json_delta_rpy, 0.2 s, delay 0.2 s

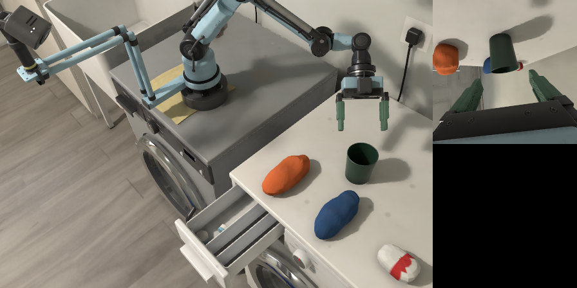R 507 135 979, 58 -58 -58, 71 71 0, 94. Camera 876 -525 1785, -55 34 -76, 63 77 -12

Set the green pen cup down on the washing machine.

{"done": true}
